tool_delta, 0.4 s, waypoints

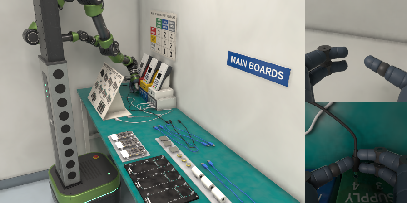R -143 738 1995, -5 100 -2, -49 -1 87, 5, tips 0 -12 129, 12 10 131, -12 11 131. L -321 338 2165, 81 -19 55, 15 98 10, 23, tips 0 20 130, 12 -20 130, -12 -19 130. Base. Camera 1557, 0 38 93, 100 0 0

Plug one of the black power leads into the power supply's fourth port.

R500499500500504500495t500503499i500497499m500498499 L500500500500500500499t500500499i500500500m500500500 B500500500
